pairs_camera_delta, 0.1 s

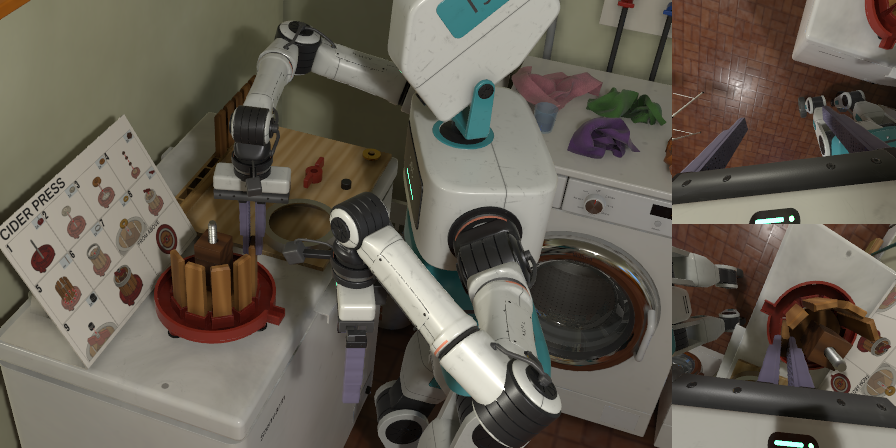R -151 40 1670, -5 78 62, -100 -7 1, 11. L 18 198 1345, -5 78 62, -5 -62 78, 128. Base. Camera 1243, 5 -79 -62

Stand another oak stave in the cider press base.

R: position x=+0 y=+6 z=+5 grip=-11 | base forward=+0 left=+0 turn_left=+0.0
